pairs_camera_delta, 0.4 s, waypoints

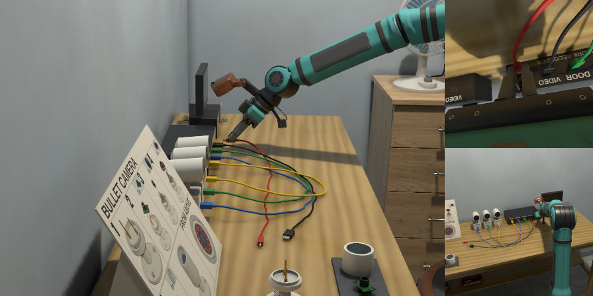R 31 -34 1956, -65 71 27, -6 30 -95, 11. Base. Camera 617, 1 -95 -31

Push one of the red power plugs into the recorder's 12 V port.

position x=-28 y=-2 z=+4 rotation rx=+0.2 ry=+0.1 rz=-0.1 grip=-11 | base forward=+0 left=+0 turn_left=+0.0
